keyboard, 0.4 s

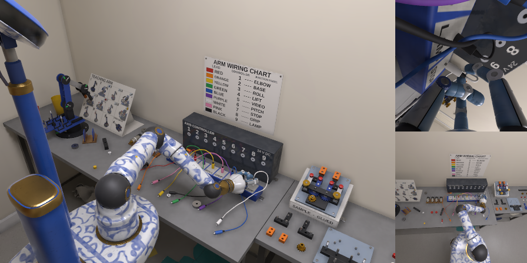R 264 966 1122, 77 27 57, 22 -96 17, 24, tips 0 28 102, 14 8 146, -13 8 147. Base. Camera 1841, 0 53 85, 100 -1 0

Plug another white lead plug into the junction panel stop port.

> x18 index -16 -9 -8 middle 16 -9 -9
